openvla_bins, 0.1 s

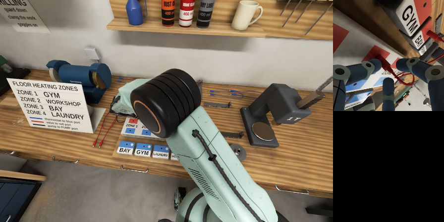R -19 58 665, 72 30 62, 67 -51 -54, 25, tips 0 -20 146, 18 11 147, -18 11 147. Base. Camera 675, 0 -58 -82

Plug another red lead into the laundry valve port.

127 127 127 128 128 128 43 128 128 128 128 128 128 128 128 128 128 128 128
